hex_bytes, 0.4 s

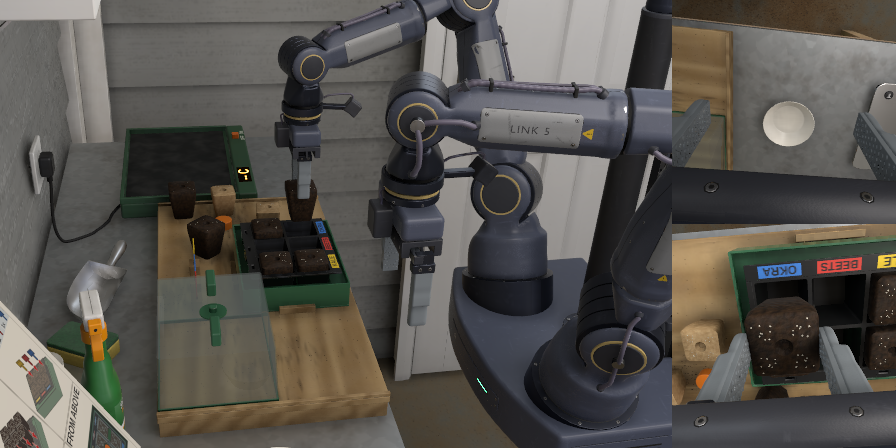R -38 635 1314, 0 100 0, 19 0 -98, 51. L 100 534 834, 0 100 0, 20 0 -98, 110. Camera 822, 2 48 88, 100 -4 0

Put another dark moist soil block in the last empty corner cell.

8007F89DD800800800973800800800800800800000
